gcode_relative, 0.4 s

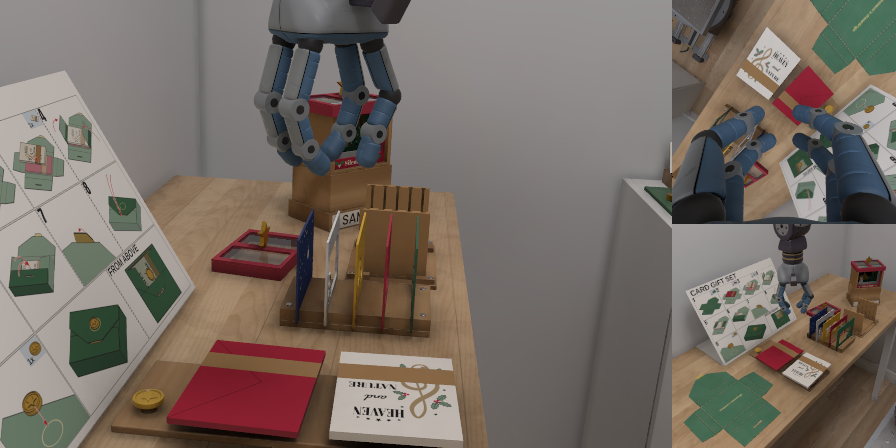R 761 -22 242, 0 0 -100, 73 68 0, 30, tips 18 -29 147, 18 17 147, -18 17 147, -18 -17 147. Camera 686 608 383, 9 -95 -31, -99 -11 4

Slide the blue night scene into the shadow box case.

G91 G1 X8.5 Y-51.9 Z-12.8 A-0.3 B-0.2 C-11.5 S12.5
M100 (thumb) 0.0 5.3 -0.6
M100 (index) 0.0 -0.8 -0.9
M100 (middle) 0.0 -0.8 -0.9
M100 (ring) 0.0 0.8 -0.9
